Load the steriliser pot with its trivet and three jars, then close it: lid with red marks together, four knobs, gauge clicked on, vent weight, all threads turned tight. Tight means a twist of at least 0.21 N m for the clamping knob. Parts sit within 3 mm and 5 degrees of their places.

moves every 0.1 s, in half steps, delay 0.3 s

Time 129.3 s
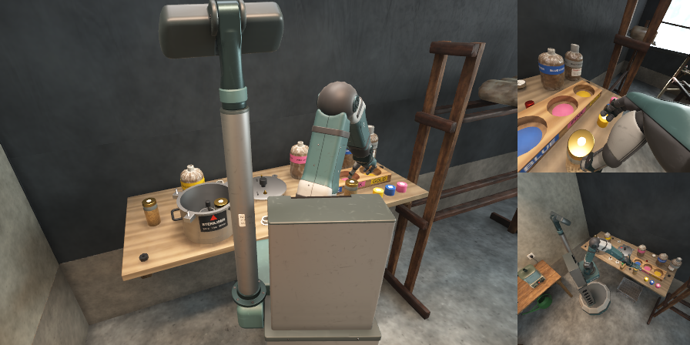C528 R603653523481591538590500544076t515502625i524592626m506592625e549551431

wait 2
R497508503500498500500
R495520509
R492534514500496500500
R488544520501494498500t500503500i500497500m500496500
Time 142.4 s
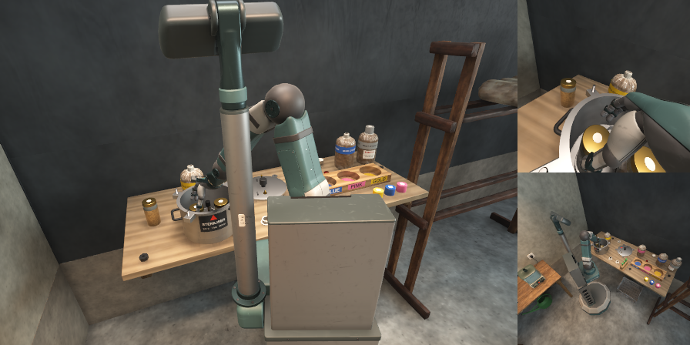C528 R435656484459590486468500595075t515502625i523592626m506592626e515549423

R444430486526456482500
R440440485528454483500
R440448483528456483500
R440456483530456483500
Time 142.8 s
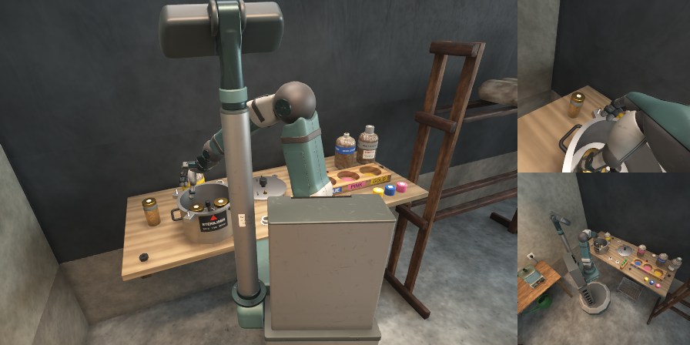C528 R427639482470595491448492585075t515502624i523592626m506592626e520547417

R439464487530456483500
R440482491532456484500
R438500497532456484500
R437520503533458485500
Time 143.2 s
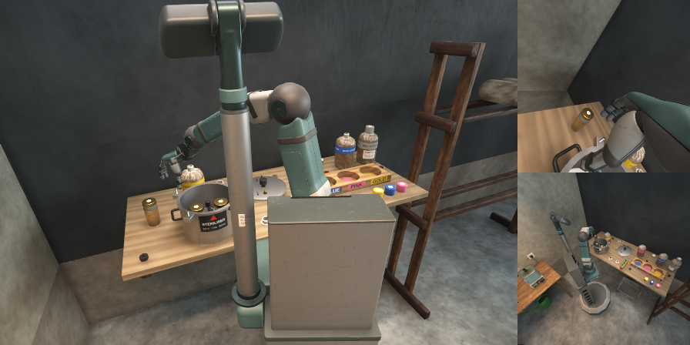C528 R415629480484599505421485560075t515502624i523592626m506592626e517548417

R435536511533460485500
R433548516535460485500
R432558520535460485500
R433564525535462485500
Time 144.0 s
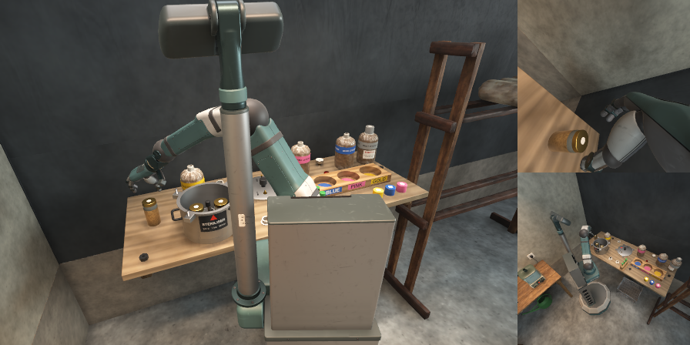C528 R388642487493588547400494496075t515502624i523592626m506592626e493559428

R494524515504498499500
R500512508
hold
hold
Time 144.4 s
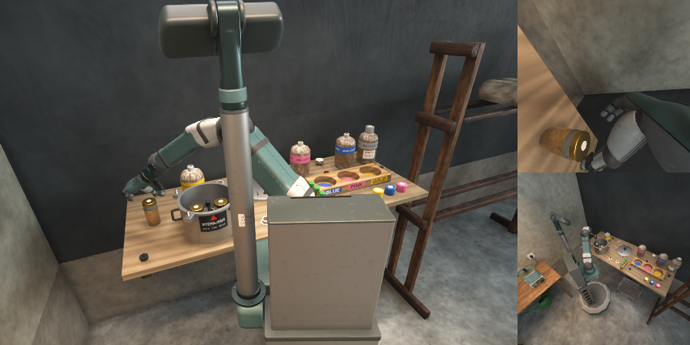C528 R381653493492582556401500484075t515502624i523592626m506592626e483567433

hold
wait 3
R500508506
R499518512500502500500
R498532522
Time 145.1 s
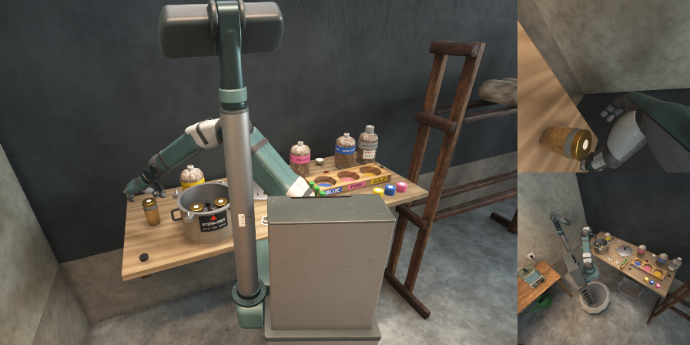C528 R381654494491582557401500485075t515502624i523592626m506592626e482568434

R498540529500504500500t500503500i500497500m500497500
R498542530500504500500t500505500i500499500m500498499
R497538526500504500500t500503500i500498500m500497500
R496528520t500506500i500498500m500497500
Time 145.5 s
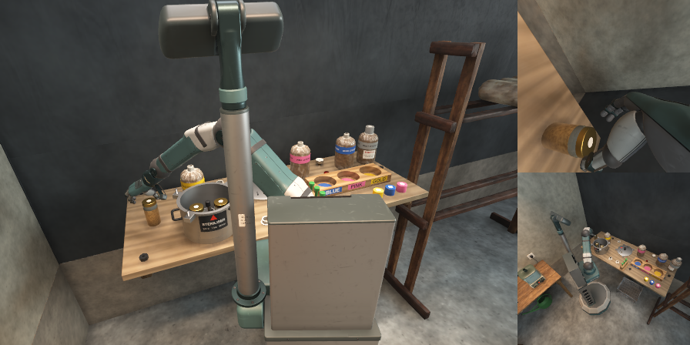C528 R380659497492582557401500486075t515502624i523592626m506592626e480570436

R498520514t500499500i500499500m500499500
Rt500499500
R501502502
hold
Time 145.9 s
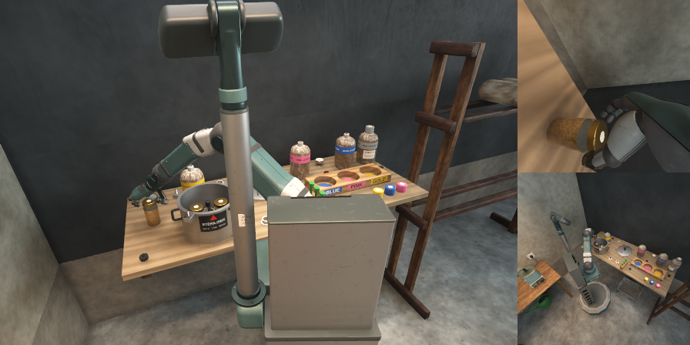C528 R380667502494582557401500488067t515507625i523589626m506588625e477576440

Rt500504500i501497500m500495500
hold
Rt500504500i500496500m500495500
Rt500504500i500496500m500495500
Rt500504500i500496500m500495500
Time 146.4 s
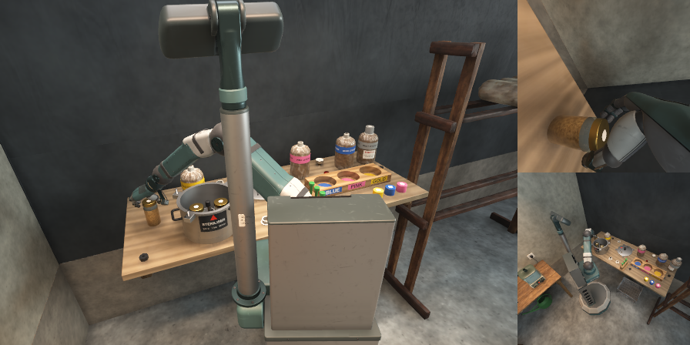C528 R380667503494582557401500489067t515506625i524588626m506588625e476577440

Rt500504500i500496500m500495500
Rt500499500i500495500m500495500
Ri500495500m500495500
Ri500495500m500501500
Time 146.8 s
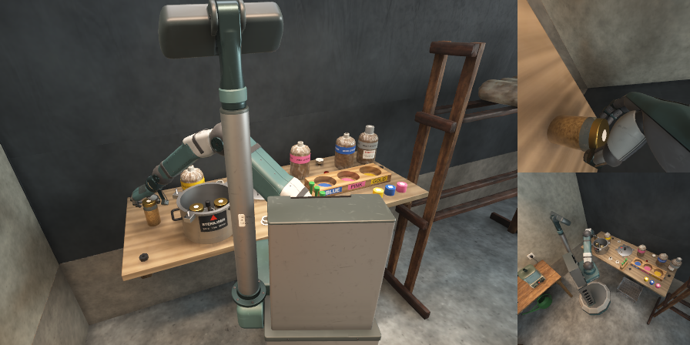C528 R380667503494582557401500489056t515511625i524583626m506581625e476577440

Ri500495500m500501500
Ri500494500
Rt500507499i499497499m500495499
Rt501516498i499494498m500492498
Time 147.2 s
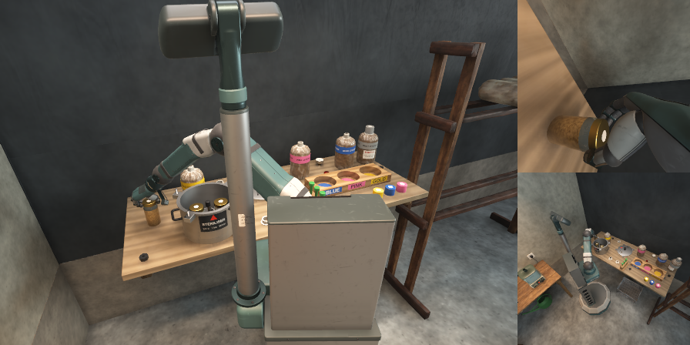C528 R380667503494582557401500489053t515510625i524578626m506578626e476577440

Rt501522497i499491498m500490497
Rt501520498m500491498
Rt501521498i499488499m500489498
Rt501520497
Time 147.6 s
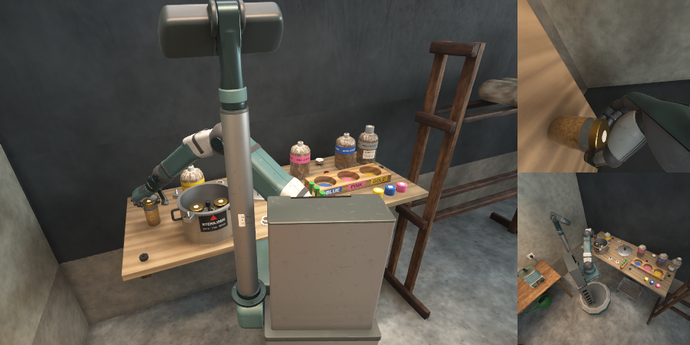C528 R380667503494582557401500489050t515512624i524576625m506577625e476577440

hold
hold
R500490500
R500476500
R502452501
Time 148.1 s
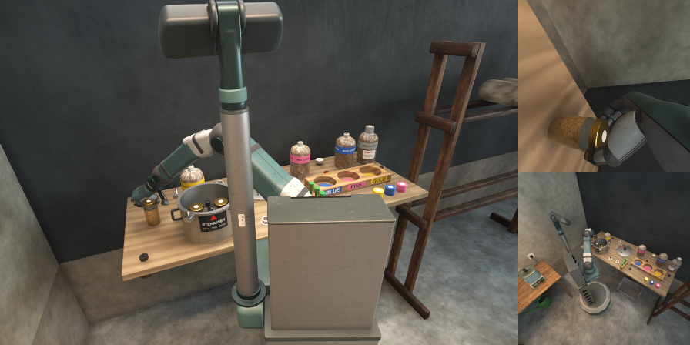C528 R380667503494582557401500489048t515512624i524575626m507576625e476577440

R506432500
R516412501500502500500
R527400501
R537398502500504500500
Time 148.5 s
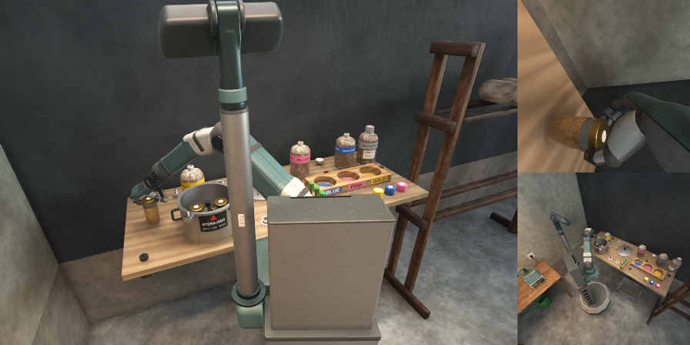C528 R380663503494582557401500489048t516512624i524575626m507576625e478575440

R543400502500504500500
R549402504500504500500
R555404503500506500500
R563410503500506500500
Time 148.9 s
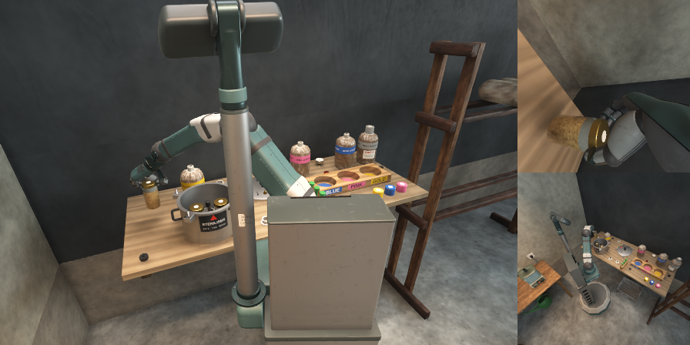C528 R385643503495582557400500490048t516512624i524575626m507576625e486566435

R571420506500508500500
R581434506500510500500
R591446507500510500500
R600466506499512498500
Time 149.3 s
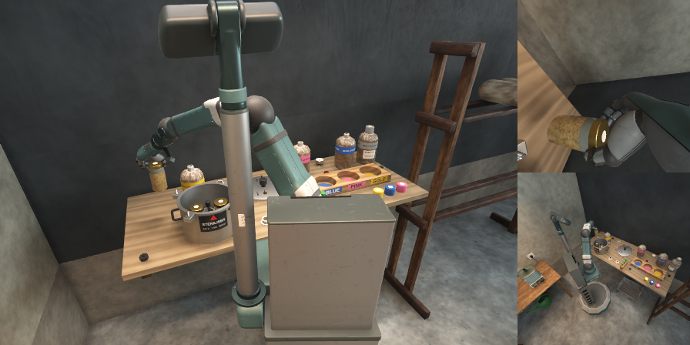C528 R397622503497582558400500494048t516512624i524575626m507576625e498557430

R606486507499514498500
R601516510500514500500
R593540510500514500500
R571560508500510500500
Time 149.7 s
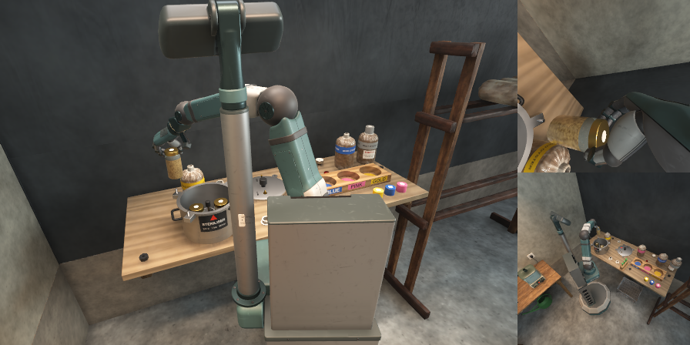C528 R416611504501582557400500502048t516512624i524575626m507576625e512550423

R546568507501508498500
R524566505
R510558503
R502552501
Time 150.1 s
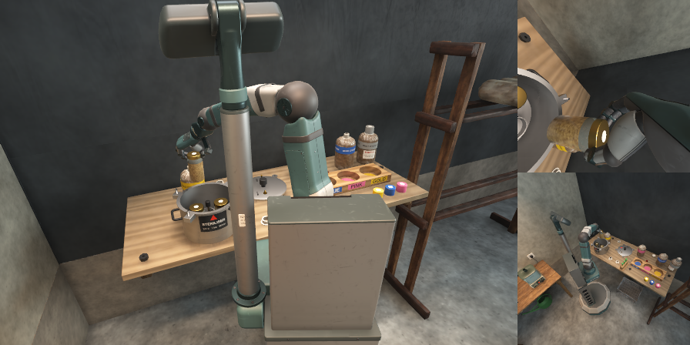C528 R435619505506582557401499511048t516512624i524575626m507576625e522547417

R500550500500500500500
R500550500
R501550498
R501550498
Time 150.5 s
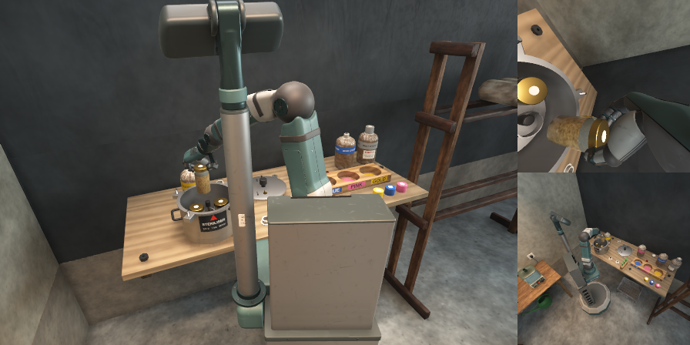C528 R438632506507582557401500513048t516512624i524575626m507576625e519548420

R501550498
R500552500
R500548500
R502538499
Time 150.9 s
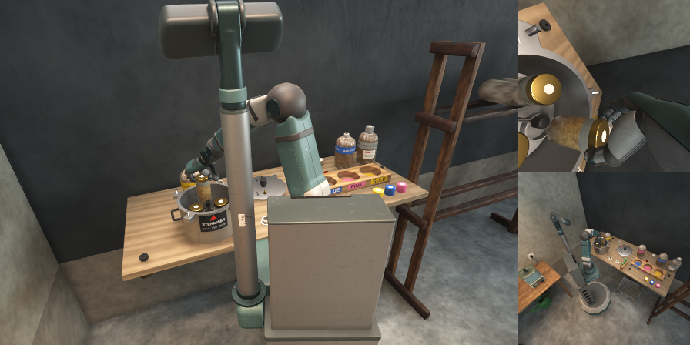C528 R438643506507582557401500513048t516512624i524575626m507576625e515549424

R502526499
R500512500
hold
hold
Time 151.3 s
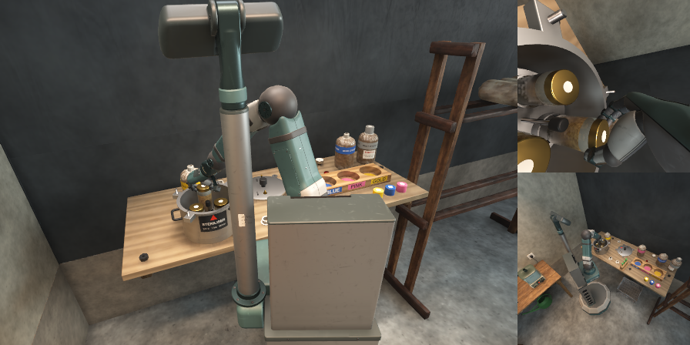C528 R438654506507582557401500513048t516512624i524575626m507576625e511552428

hold
hold
hold
R501502498
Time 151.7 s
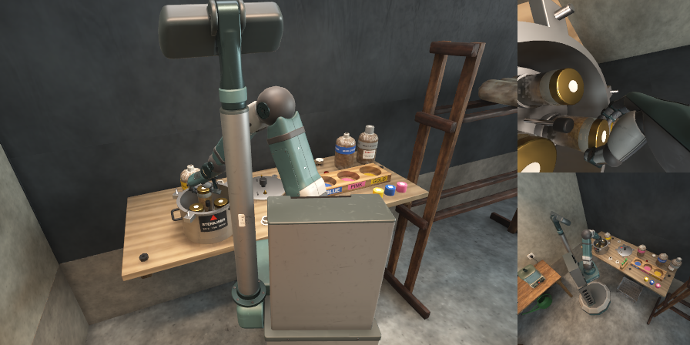C528 R438656506507582557401500513048t516512624i524575626m507576625e510552429

R502506499501498498500
R502508499
R501508498
R501508498
R500508500
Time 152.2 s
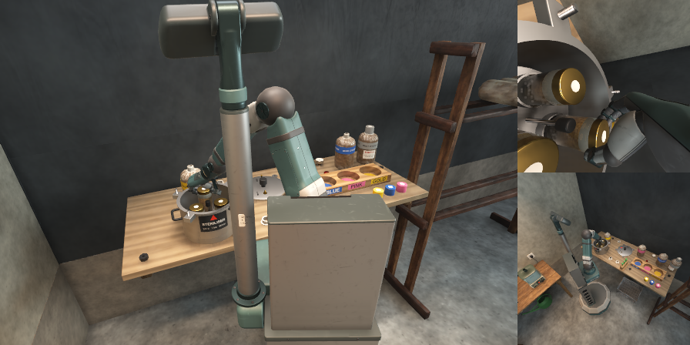C528 R438657506508582557401501512048t516512624i524575626m507576625e510552429

R502508501
R502508501
R502508501
R502508501
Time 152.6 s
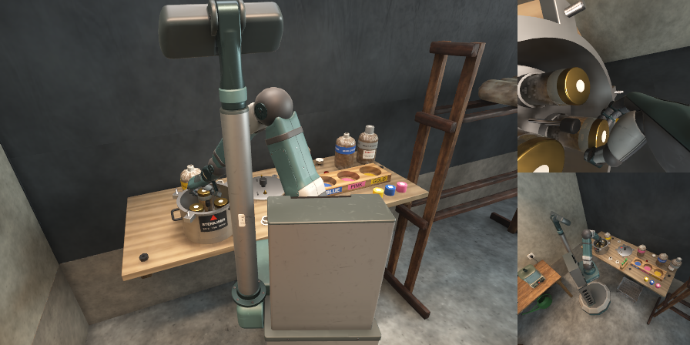C528 R438659506507582557401501512048t516512624i524575626m507576625e509553430

R502508501
R502506501
R500506500
R500508500
